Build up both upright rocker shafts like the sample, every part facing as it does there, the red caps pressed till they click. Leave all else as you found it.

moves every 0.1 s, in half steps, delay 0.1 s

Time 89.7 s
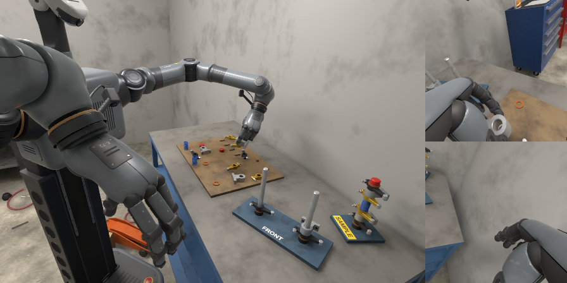C527 R476564312500600500590499456096t517487622i529606623m506607625r482607621e372542300 L534604465466594510509492599013t515475623i525435625m506455563r486458556e477546522

L542464383500434498500
L542464381500432498500
L540464381498434498500
L538464383498436498500
L536466385498436498500t505482495e527492465
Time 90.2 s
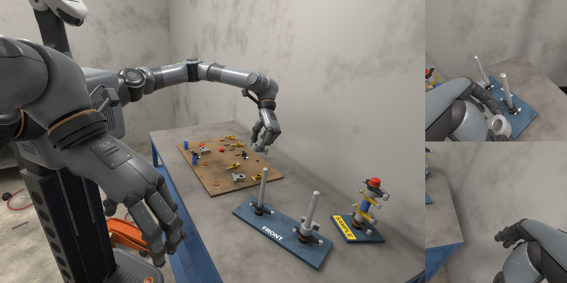C527 R476564312500600499590499456096t517487622i529606623m506607625r482607621e372542300 L545594432466594489450492586013t515475623i525435625m506455563r486458556e481545517

L534468393500440498500e529490459
L524474416500454498500e523490464
L515482442498470496500e517496472
L509492472498484496500
L504498494
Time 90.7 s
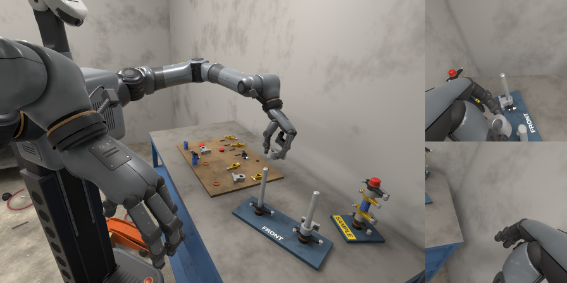C527 R476564312500600500590499456096t517487622i529606623m506607625r482607621e372542300 L552587409474594476419493559013t516475623i525435625m506455563r486458556e487543508

hold
hold
R500500500
R500500498 L498500498
L490502492504498498500
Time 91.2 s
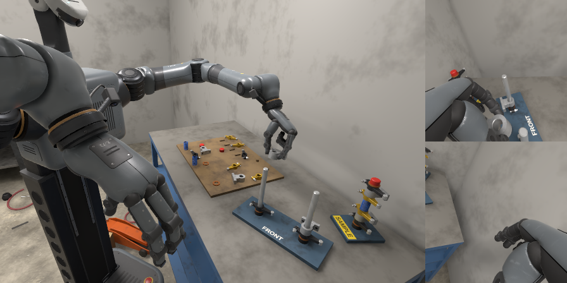C527 R476564312500600500590499456096t517487622i529606623m506607625r482607621e372542300 L552587409475594476419494558013t516475623i525435625m506455563r486458556e488544507

L474504484512496494500
L464504479516496490500
L462506477516496490500
R498500500 L472510481512496492500
L490510488506498496500
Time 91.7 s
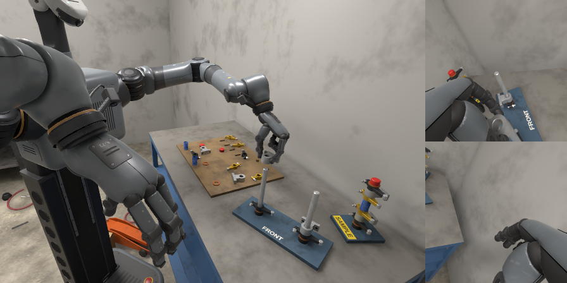C527 R476564312500600500590499456096t517487622i529606623m506607625r482607621e372542300 L545589405483597485416493554013t516475623i525435625m506455563r486458556e488543506

L502514496
L506516498
L504516496
L504512496
L502512498
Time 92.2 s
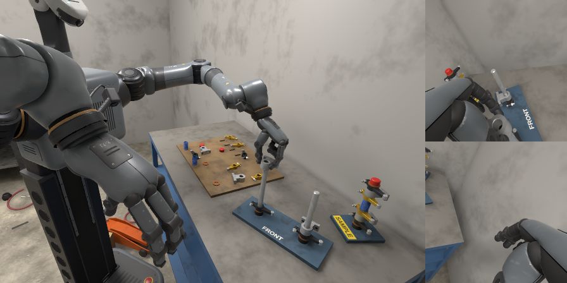C527 R476564312500600500590499456096t517487622i529606623m506607625r482607621e372542300 L545593404484598487416493553013t516475623i525435625m506455563r486458556e489544505

L498512500
L498510502
L498506502
hold
hold
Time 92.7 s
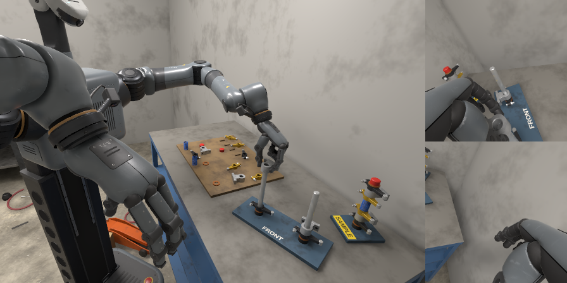C527 R476564312500600500590499456096t517487622i529606623m506607625r482607621e372542300 L545595404484598487416493553013t516475623i525435625m506455563r486458556e489545505

hold
L498516504496500504500
L498534504492500508500t505482495
L500554504492500508500
L498568504492500508500
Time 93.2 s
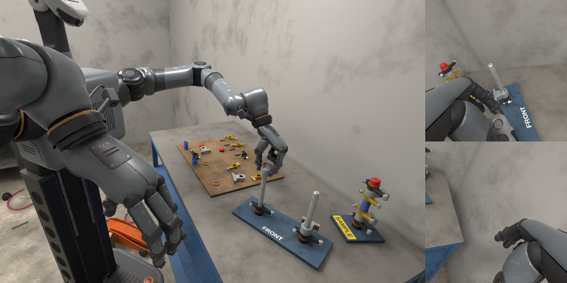C527 R476564312500600500590499456096t517487622i529606623m506607625r482607621e372542300 L545600404481597483416493554013t517474623i525435625m506455563r486458556e489547505

L498578504
L498584504e504528494
L496588502e502530494
L496586502e504536490
L496568504e504530490
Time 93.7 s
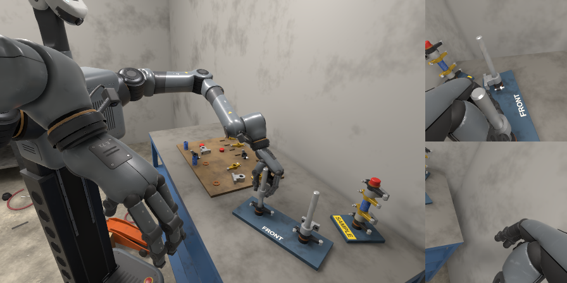C527 R476564312500600500590499456096t517487622i529606623m506607625r482607621e372542300 L545622404478596480416492554013t517474623i525435625m506455563r486458556e490555504

R500498502 L498546504
L496524504
hold
hold
hold
L498504502t502491498i499510497
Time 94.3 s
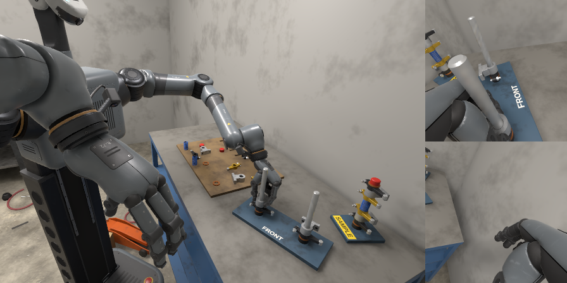C527 R476564312500600500590499456096t517487622i529606623m506607625r482607621e372542300 L546630404478596480416492554013t517474623i525434625m506455563r486458556e490559503

L498506502t500499500i500501500
Lt500501500i500499500
R498498500 Lt500502500i500499500
Lt500502500i500499500
L498496500t500503500i500499500
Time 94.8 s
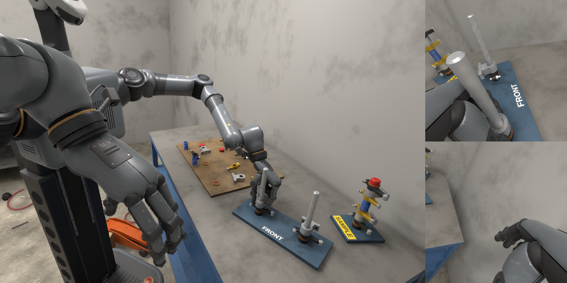C527 R476564312500600500590499456096t517487622i529606623m506607625r482607621e372542300 L545630404478596480416492554016t517476623i526431625m506455563r486458556e490560503

L500476502t500506500i501494499m500501504r500501504
L506454506i501493499m500500506r500501505
R498500500 L524448526m500500506r500501505
L541454547i500499500m500500506r500501506
L545468567500502500500m500500505r500501505
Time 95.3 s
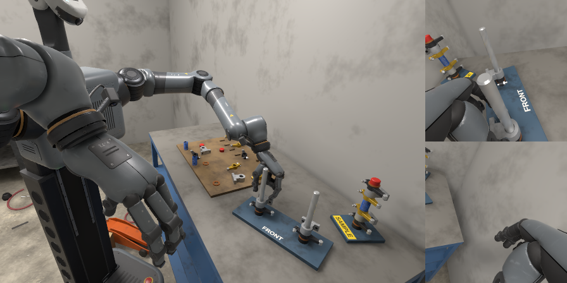C527 R476564312500600500590499456096t517487622i529606623m506607625r482607621e372542300 L549622408478596481416492554026t517482623i526424624m506456570r487459561e490556505

L537482581500506500500t500501501m500500504r500501504
L508500600498514500500
L480512616496522500500r500500501
L462520625498526500500
L456522627498526502500
